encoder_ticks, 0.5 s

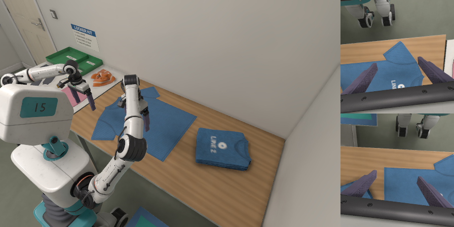R joints 152 25 -124 81 -38 100 -132, 418 -165 376, 1 -1 -100, 7 100 -1, 120. L joints 151 42 -122 99 -47 98 -129, 388 232 322, 0 0 -100, -7 100 0, 120. Torso joints 294. Base. Camera -64 -680 1129, 60 39 -70, 56 -83 2
3774,2329,642,2965,1615,3188,542,120,3769,2530,659,3171,1516,3166,581,120,294,0,0,2048

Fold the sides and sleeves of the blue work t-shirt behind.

3733,2328,632,2951,1563,3162,683,110,3732,2535,619,3127,1476,3141,689,110,293,0,0,2048
